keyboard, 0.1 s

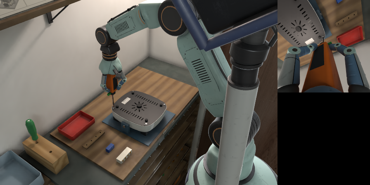R -120 670 906, -2 100 2, -100 -2 8, 39, tips 0 -28 146, 20 12 145, -26 15 145. Base. Camera 892, 0 61 79, 100 0 0

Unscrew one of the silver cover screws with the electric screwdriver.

> x15 index -1 0 -1 middle 1 2 1
